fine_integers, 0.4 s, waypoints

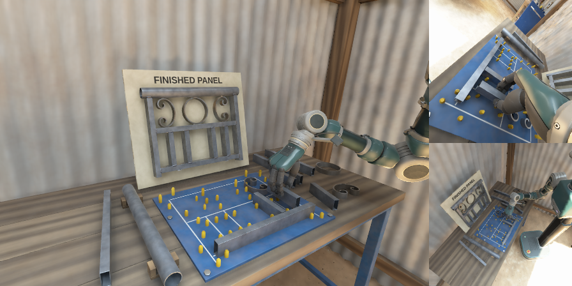R 401 -126 60, 0 -1 -100, 59 81 -1, 13, tips 16 34 124, 23 61 125, 7 61 125, -10 43 56, -22 42 51. Base. Camera 354 538 400, 37 -88 -30, -92 -39 3
40062,-12554,6047,9740,29857,-135,1265,1575,3353,12450,2348,6100,12543,670,6136,12499,-1036,4292,5595,-2184,4177,5077,0,0,0

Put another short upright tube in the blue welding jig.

39551,-12175,5269,9746,29881,14,0,1744,4875,11952,2210,5261,12267,611,5510,12250,-1059,4320,5588,-2142,4178,5067,4,5,0
